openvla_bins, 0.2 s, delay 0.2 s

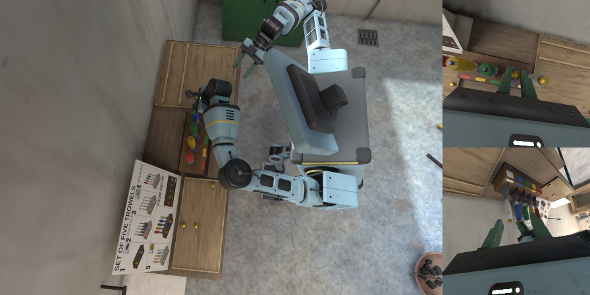R 82 -330 1133, -58 69 44, 68 70 -21, 56. L -113 -164 1113, -51 21 83, 11 -95 30, 19. Base. Camera 1282, 2 -31 -95

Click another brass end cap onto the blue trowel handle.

128 128 128 128 128 128 131 128 129 132 128 128 128 0 128 128 128
